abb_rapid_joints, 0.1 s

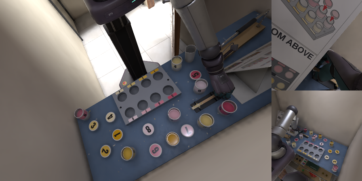R joints -19 81 13 77 52 -30 -40, 610 248 27, 6 1 -100, 100 0 6, 13, tips 15 32 125, 24 60 125, 7 60 125, -9 40 59, -21 38 54. Torso joints 875. Base. Camera 733 -88 697, -47 -2 -88, 43 87 -25
MoveAbsJ [-19.1,81.2,13.3,76.9,52.2,-30.0,-40.2], vmax, fine, tool0;
g_MoveTo 12.8;
Set_thumb [15.2,32.2,124.9];
Set_index [24.4,59.8,125.5];
Set_middle [6.6,60.3,125.3];
Set_ring [-9.5,39.8,58.6];
Set_little [-20.6,38.0,54.1];
Set_torso [875.4];
Set_base [0.0,0.0,0.0];

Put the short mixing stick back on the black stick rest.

g_MoveTo 28.3;
Set_thumb [15.3,24.5,124.4];
Set_index [24.4,68.0,125.6];
Set_middle [6.6,67.9,125.3];
Set_ring [-9.5,39.8,62.2];
Set_little [-20.6,38.0,57.1];
Set_base [-0.2,0.0,0.0];
